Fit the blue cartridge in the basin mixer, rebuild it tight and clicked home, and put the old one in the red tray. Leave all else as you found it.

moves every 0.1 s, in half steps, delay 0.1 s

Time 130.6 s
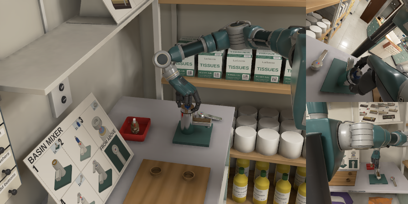C529 R527678577500600500586500448052t515513625i524580626m506581625r490540566l478539559e580611594

R500500497500506500500i500501500
R500500497500522500500t500504499i499497499m500497499
R503500497501544501500t501513498i499490499m500492499r500500498l501501498
R504498499501578501500t502522496i499485498m500487498r500500497e544496521
R504498499501604501500t503524495i499485498m500488497l501501497
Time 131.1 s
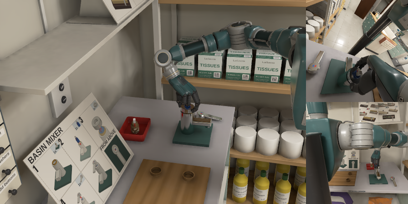C529 R527678576500600500576500435049t515516624i524579625m506580625r490540565l478539559e583612595

R503498497500620500500t503526494i499484497m500488497r500500497
R503500497500622503500r500500497l500500498e598490528
R503498497500604503500l500500498
R503498497500578503500t504526494r500500497l500500498
R503498497500544500500
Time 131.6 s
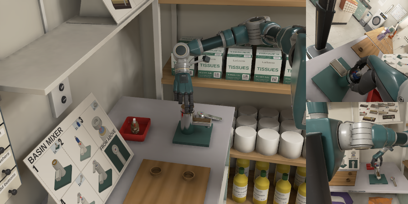C529 R527678576500600500493500400046t513517624i525577625m507578625r490540561l479540555e603609602

Rm499488497r500501497l500501498
hold
hold
R503498497501500501500t505526494r499501498l500501498
R503498497501502501500t505531492i497483497m500486497
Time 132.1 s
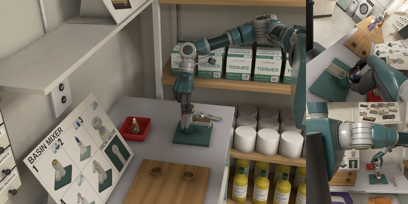C529 R527678576501600500474500403046t514517624i525577625m506577625r491541558l479541553e608608603

R503498497501514501500t506540486i497478495m500482494r499501499
R503500497500532500500t506542485i497477495m500481494r500501499
R503500497500558500500t506543484i498475494m500480493
R503500497503578500500
R501500496503586500500i497475494r500501500
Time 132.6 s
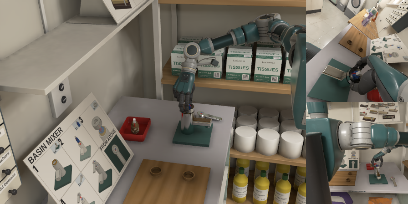C529 R527678576500600499455500411044t515518624i524577625m506577625r490542556l478542551e613607603

R503500497503584500500
R501500496501570501500
R501498496501554501500
R501498496500544500500
R501498496501540499500
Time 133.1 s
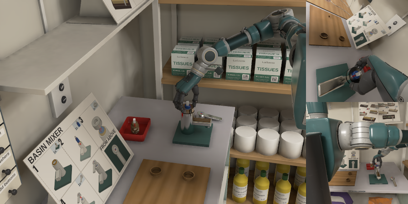C529 R527678576500600500411500455044t516518624i524577625m506577625r490543556l478542551e624604603

R501498496503540500500t503537488i498478495m500483495
R500498494503540500500t502533490i498480496m500485496
R499498496500540500500
R499498496500540500500t503535489i497479496m500484495
R500498497500542500500t504540487i497478495m500482495
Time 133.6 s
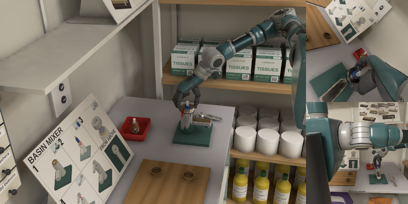C529 R528678576500600500401500488045t515517624i524577625m506577625r490543556l478542551e625604603

R500498497500542500500t505543484i497476494m500480493e493500502
R500498497500540500500
R499498496501540499500
R499498496501540499500
R497498497500542500500
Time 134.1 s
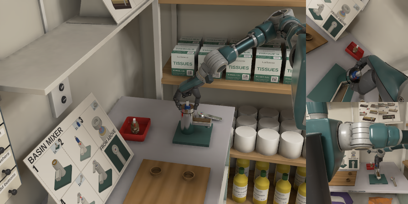C529 R528678576500600500403500523044t515517624i524576625m506576625r490543556l478542551e623605603

R499498496500542500500
R499498496500540500500
R497498497500540500500
R499498499500540500500
R497498497501540499500
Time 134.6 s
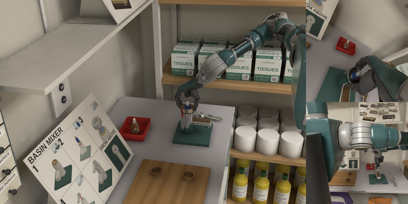C529 R528678576499600500417499555044t514517624i524576625m506576625r490543556l478542551e617608603

R497498497500540497500e463508498
R497498497499542499500
R500498497500542500500
R500498497500540500500
R499498499501540499500
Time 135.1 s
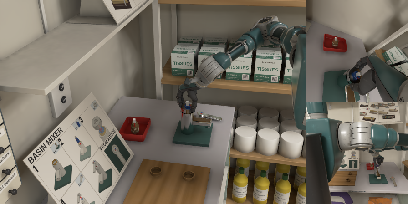C529 R528678576499600500441499581044t514517624i524576625m506576625r490543556l478542551e609611602

R497498497500540497500
R499498496499542499500
R500498497499542499500t508544484
R500498497500540500500e467508491
R500498497500540500500
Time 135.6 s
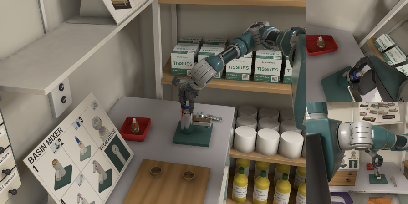C529 R527678576500600500472499596044t513517624i524576625m506576625r490543556l478542551e600615600

R500498497499540499500
R500498497499542499500
R500500497499540499500
R500500497499528499500
R500498497499514499500
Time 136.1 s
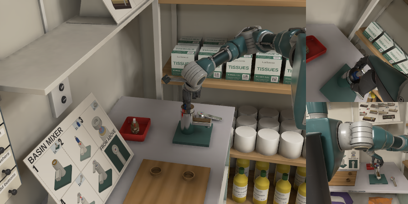C529 R527678576499600501506499600044t513517624i524576625m506576625r490543556l478542551e592618597

Rt510544484
hold
hold
R500500497499502499500t506528493i498486497m500488496
Rt501505500i500497500m500498500
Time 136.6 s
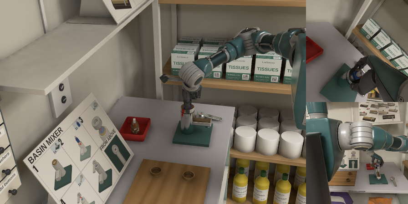C529 R527678576500600501511499599044t513517624i525576625m506576625r490543556l478542551e591619597

R500500497499504499500t499499500i500501500m500501500
R500500497499500499500t500499500i500501500m500501500
R501500496499478499500t500499500i500502500m500502500
R501498496500448500500t501499500i500503500m500502500
R503498497500418500500t502493499i500507500m500507500r500498502l500499502e565466527
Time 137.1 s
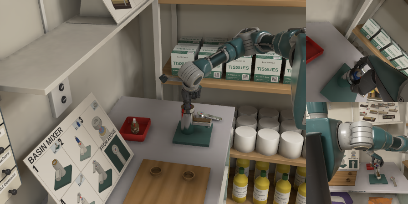C529 R527678576500600501508499600050t512514624i525578625m506579625r490543556l478542551e591619597

R503498497500400500500i499510500m500510500r500499504l500499503
R504498499500392500500t502495500i499505500m500508500r500498507l501498506
R504498499500388500500t501500501i499500500m500501500l500499504
R503498500500388500500t501501501m500496500r500500504l500500503
R501498499500390500500r500500502l500500502
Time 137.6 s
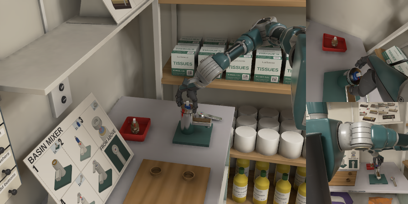C529 R527678576501600500432500573065t514507624i524586625m506589625r490541562l478540556e611610603

R501500499500400500500t501501500r500500502
R501500499500410500500
R501498499499420501500r500500502l501500501
R501498499499428501500r500499501
R501498499499432501500
